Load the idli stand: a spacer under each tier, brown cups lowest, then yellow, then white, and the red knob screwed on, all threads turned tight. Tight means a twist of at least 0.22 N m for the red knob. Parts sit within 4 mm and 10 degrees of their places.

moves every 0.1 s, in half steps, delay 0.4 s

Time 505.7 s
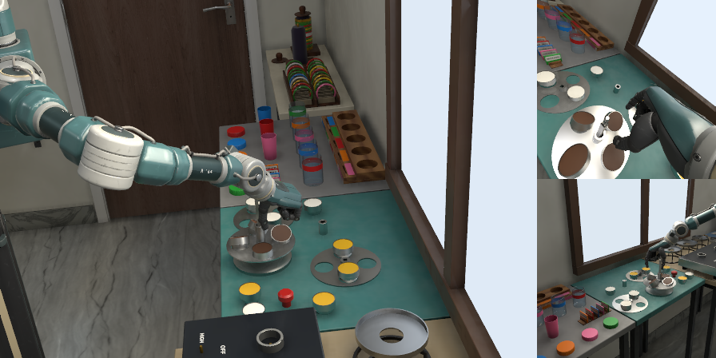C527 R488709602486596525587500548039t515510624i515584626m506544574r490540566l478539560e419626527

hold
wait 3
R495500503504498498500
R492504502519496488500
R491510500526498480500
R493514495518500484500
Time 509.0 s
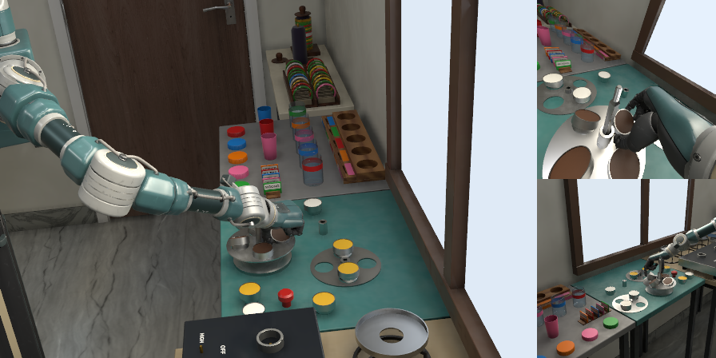C527 R488720606492592539583484553033t515512624i515576626m506544574r490540566l478539560e417639529

Rt501511499i501488498m500500497r500500497l501501497
Rm500500497
Rm500500497r500500497l500500498
Rm500500497l500500498
Rm500500497r500501497l500500498
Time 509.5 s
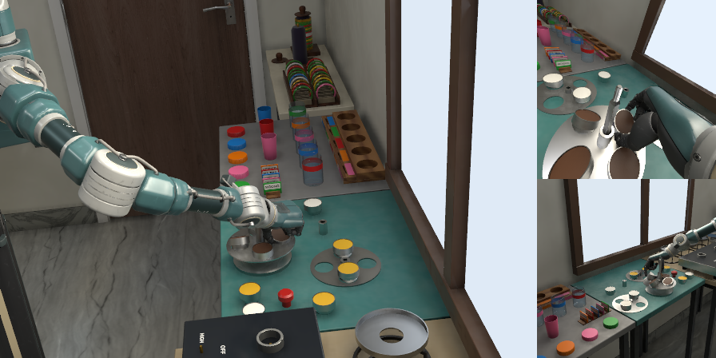C527 R488720606492592539583484553028t515516624i515575625m506544571r490540562l479539556e417639529

hold
Rm500500497r500501498l500501499
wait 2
R497492504497500499500m500501499r499501499l500501499
R497484504493500499500
R497478506486500498500e524452508
R498476505483500498500e532440515
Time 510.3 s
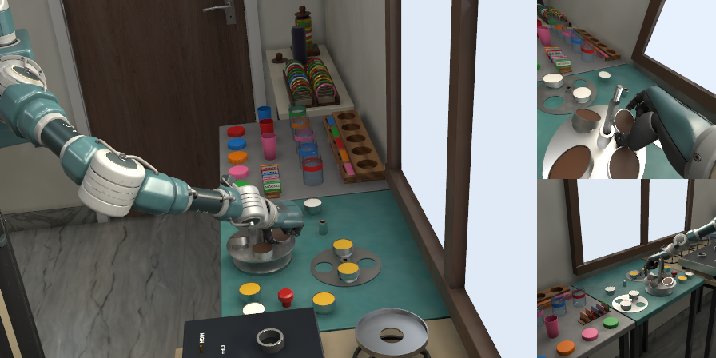C527 R488720606492592539583484553028t515516624i515575625m506544563r490541557l479541552e417639529

R501478506480500497500e528438515
R498482505478500496500e521458514
R495484507476500497500
R495488507476500497500
R497492508476500497500
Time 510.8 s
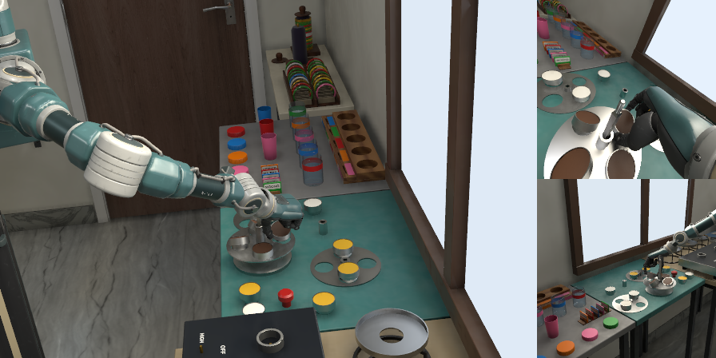C527 R488717606493595531583488555029t515516624i515575625m506545563r490542556l478541551e421631530

R497496508476500497500
R497496508478496496500
R497498506479490495500
R498498505482484496500
R497498504485478497500
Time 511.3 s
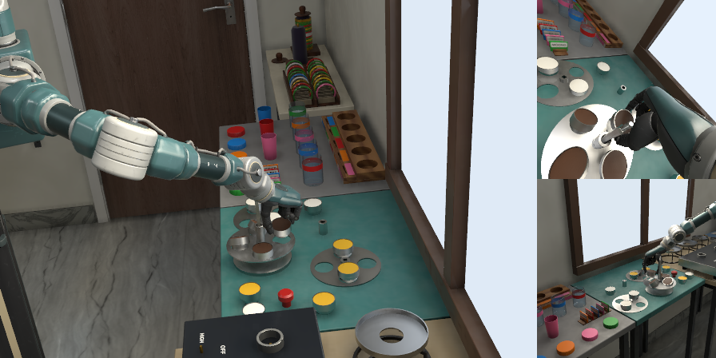C527 R488714607495599511583497556029t515516624i515575625m506545563r490542556l478541551e425625533

R497498504490476498500
R496498502497474499500
R498498501500472500500
R496500500500470500500
R496498502500470500500e506498508
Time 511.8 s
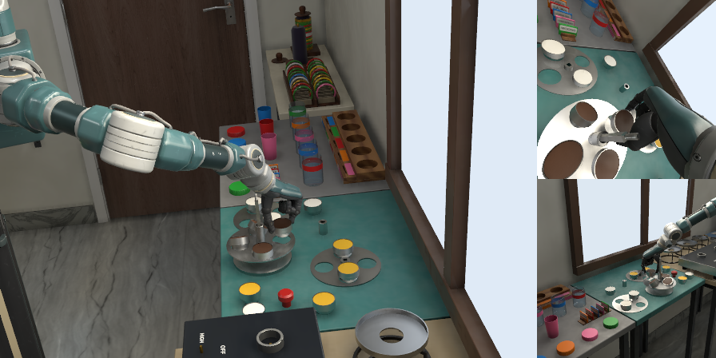C527 R488714607498600495575504566029t515516624i515575625m506545563r490542556l478541551e427624536

R496498502500468500500
R499496503499468498500t499511498r500501499
R495498503500466500500
R495498503502466499500
R496498502502468499500
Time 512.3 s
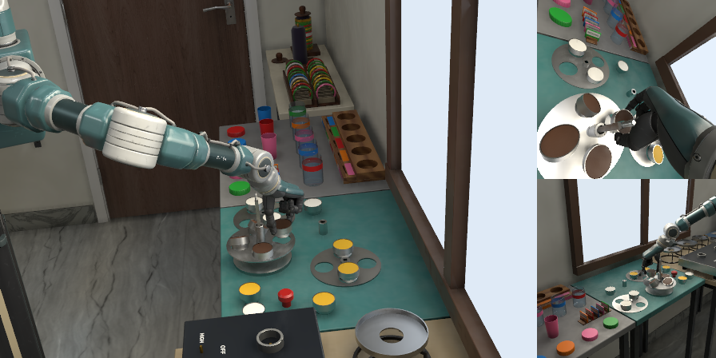C527 R488714607499600495557505582029t515516624i515575625m506545563r490542556l478541551e428622537

R496498502500470500500
R496498502500472500500
R496500502500474500500
R496498502499476498500
R496498502499478498500
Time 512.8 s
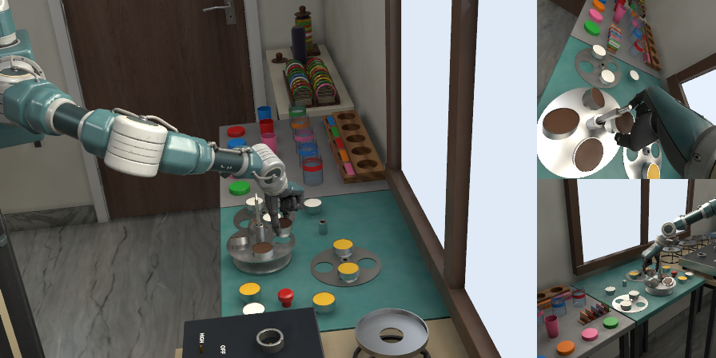C527 R488714607501600495532504595029t514516624i515575625m506545563r490543556l478542551e428627538

R496498500500480500500
R496498502500486500500
hold
hold
Rt502511499
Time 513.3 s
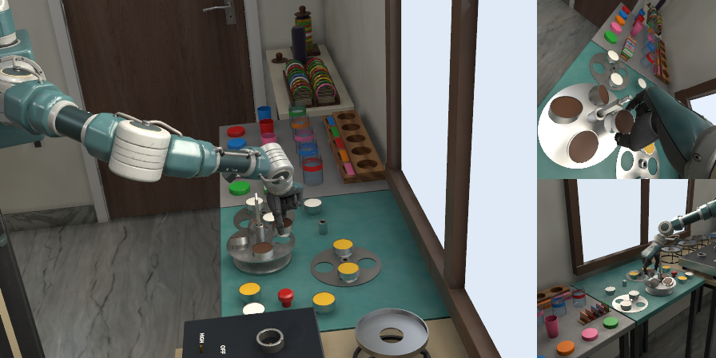C527 R488714607503600496511504599029t514516624i515575625m506545563r490543556l478542551e429630540

hold
hold
hold
hold
hold
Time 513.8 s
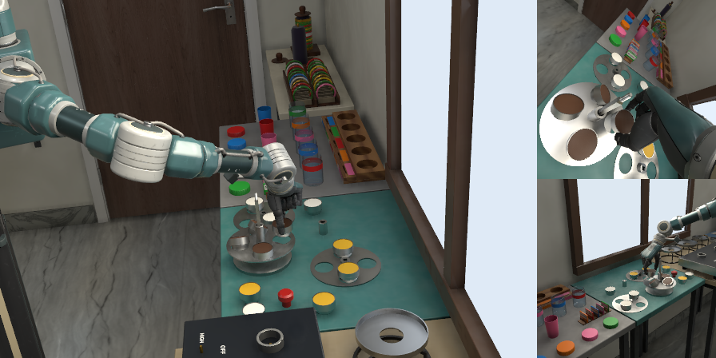C527 R488714607503600496507504600029t515516624i515575625m506545563r490543556l478542551e429631540

R496500500498500501500
R493504499496500502500t500511498
R493508499e503498505
R493510499e503500505
R494510501
R494512501
R496510502
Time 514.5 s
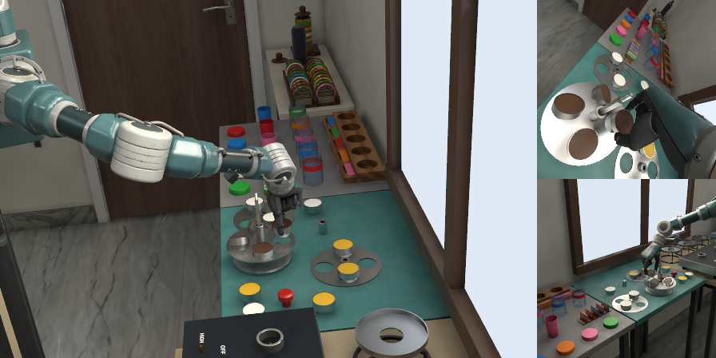C527 R488715607502600495507505600029t515516624i515575625m506545563r490543556l478542551e430631541

R498510501
R498510501
R496510500
R497508499
R498508496t499510499i502489499
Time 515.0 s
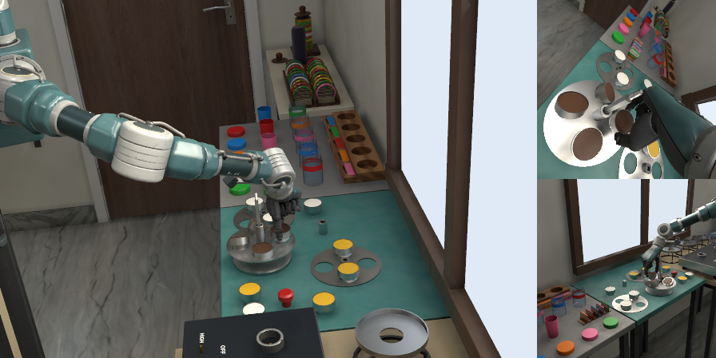C527 R487718607502600494507506600029t515516624i515575625m506545563r490543556l478542551e430631541

Rt500504500i501495500
Rt500499500i499500500
Ri499501500
Rt501499500i500502500
Rt500498500i500502500
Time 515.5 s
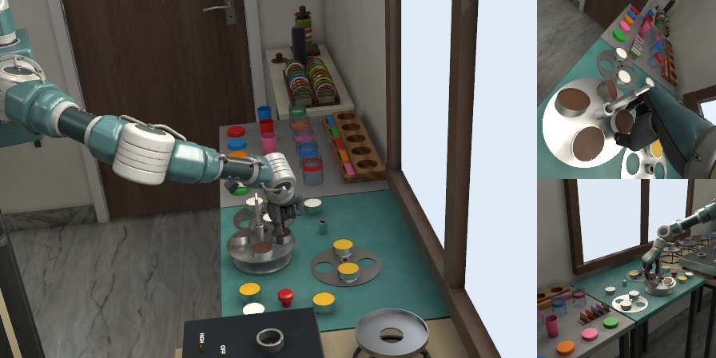C527 R487721607502600494507505600029t515516624i515575625m506545563r490543556l478542551e430633542

Rt500496500i500504500
Rt500495500i500506500m500499505r500498504l500499504
Rt500497500m500498507r500499504l500499503
Rm500498508r500498507l501498506
Rm500500506l500500503
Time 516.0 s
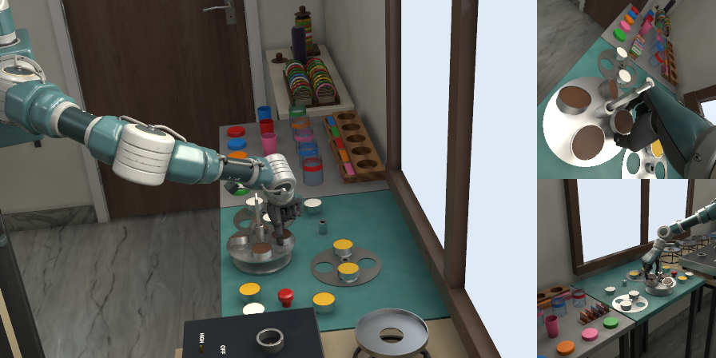C527 R487721606502600494507506600032t515514624i515577625m506545563r490543556l478542551e430633542

Rm500501504r500500503l500500503
Rm500501503r500500502l500500502
Rr500500502
Rr500500502
Rl501500501
